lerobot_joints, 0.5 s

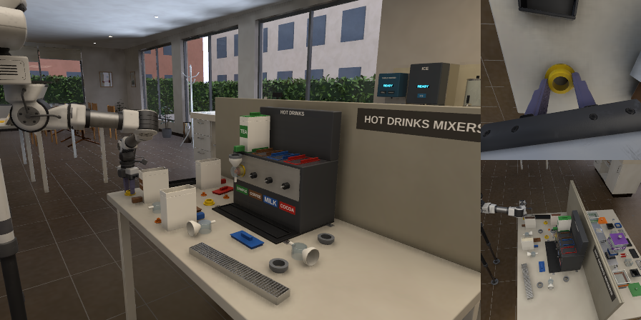R joints 15 85 -113 104 79 -69 77, 619 271 760, 1 0 -100, 26 -97 0, 37. Torso joints 683. Base. Camera 142 -1252 1246, 59 78 -21, 80 -60 0
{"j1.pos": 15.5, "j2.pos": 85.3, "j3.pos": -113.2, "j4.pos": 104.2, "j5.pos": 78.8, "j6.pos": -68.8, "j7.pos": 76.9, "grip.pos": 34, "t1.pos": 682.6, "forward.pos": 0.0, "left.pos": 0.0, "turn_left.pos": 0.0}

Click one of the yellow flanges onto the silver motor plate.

{"j1.pos": 23.9, "j2.pos": 96.8, "j3.pos": -105.6, "j4.pos": 117.8, "j5.pos": 75.8, "j6.pos": -73.2, "j7.pos": 90.4, "grip.pos": 0, "t1.pos": 681.8, "forward.pos": 0.0, "left.pos": 0.1, "turn_left.pos": 0.0}
